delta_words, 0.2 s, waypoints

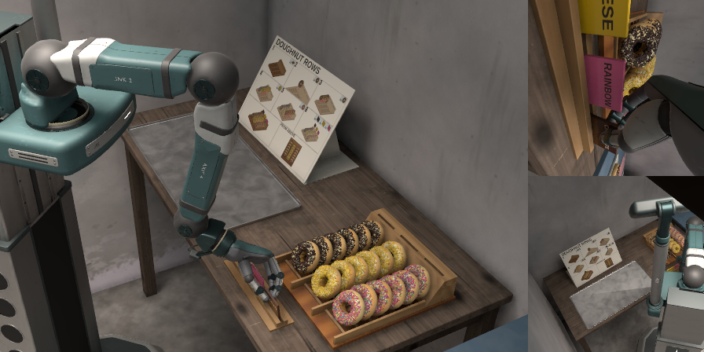R 21 1073 1084, 38 64 -67, 87 2 50, 2, tips 15 37 125, 21 55 126, 4 53 126. Base. Camera 1903, 1 57 82, 100 -1 0

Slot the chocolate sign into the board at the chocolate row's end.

R right 0 tipaway 0 close 2t501516494i499493497m501497498 B500500500
